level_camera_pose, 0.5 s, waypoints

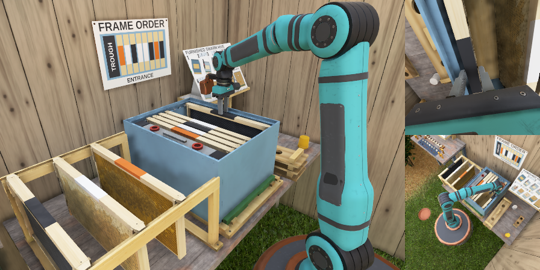R 91 421 1120, 0 100 0, -66 0 -75, 30. Base. Camera 716, -1 44 90, 100 1 0
R523605530500600500434500425030 B500500500

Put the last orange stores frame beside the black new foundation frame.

R510592514500600500434500425032
